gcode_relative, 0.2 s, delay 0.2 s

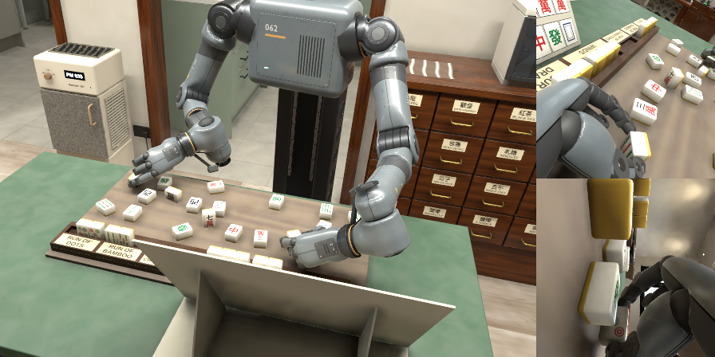R 489 -280 35, 14 -81 -56, 98 2 21, 23, tips 16 19 123, 26 72 125, 6 45 63, -14 43 56. L 560 177 40, -63 -52 -58, -72 67 18, 15, tips 18 -25 124, 25 -67 125, 6 -45 64, -14 -42 56. Base. Camera 1302 377 675, -79 -29 -53, -37 93 5

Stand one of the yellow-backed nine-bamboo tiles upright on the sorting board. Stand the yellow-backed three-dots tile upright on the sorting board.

T1 G91 G1 X-0.1 Y0.1 Z8.7 A0.5 B0.1 C-0.5 S30.4
T1 M100 (thumb) 1.0 -2.9 0.0
T1 M100 (index) 1.1 3.5 0.0
T1 M100 (middle) 0.0 -0.3 4.6
T1 M100 (ring) -0.1 -1.1 4.6
T2 G91 G1 X-0.2 Y-0.8 Z6.3 A1.0 B-1.1 C-1.0 S25.7
T2 M100 (thumb) -0.1 5.3 0.0
T2 M100 (index) 1.1 -5.6 0.0
T2 M100 (middle) 0.0 1.6 5.5
T2 M100 (ring) -0.1 1.5 5.1
